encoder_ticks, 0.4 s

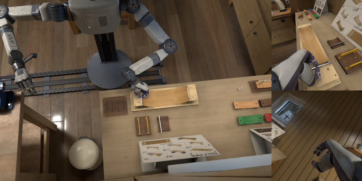R joints 123 102 -125 119 137 -3 -54, 538 -381 332, 73 29 -62, 57 22 79, 22, tips 15 28 124, 24 65 125, 6 65 125, -10 40 66, -22 39 59. L joints 53 40 -70 109 28 -108 157, 557 232 77, 45 -14 -88, 0 -99 16, 0, tips 18 -36 107, 19 -54 109, 7 -44 68, -10 -41 60, -21 -41 54. Torso joints 704. Base. Camera 1039 123 1528, -35 5 -94, 11 99 1
3444,3203,630,3399,3612,2012,1436,22,15,28,124,24,65,125,6,65,125,-10,40,66,-22,39,59,2656,2506,1250,3283,2363,819,3833,0,18,-36,107,19,-54,109,7,-44,68,-10,-41,60,-21,-41,54,704,0,0,2048

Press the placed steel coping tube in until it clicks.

3444,3203,630,3399,3612,2012,1436,22,15,28,124,24,65,125,6,65,125,-10,40,66,-21,39,59,2656,2506,1250,3283,2363,819,3833,6,18,-31,107,18,-62,108,7,-43,72,-10,-40,64,-21,-41,56,704,0,0,2048
